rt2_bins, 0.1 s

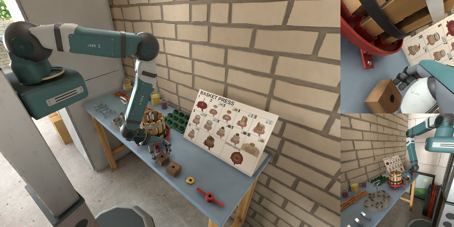R 330 -211 860, -8 -35 -93, 98 -20 0, 63, tips 15 8 125, 24 87 126, 7 85 125. Base. Camera -130 -664 1535, 65 53 -55, 59 -80 -7

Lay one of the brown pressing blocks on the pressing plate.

0 128 128 127 128 128 128 104 128 129 128 128 125 128 128 126 128 128 128 128
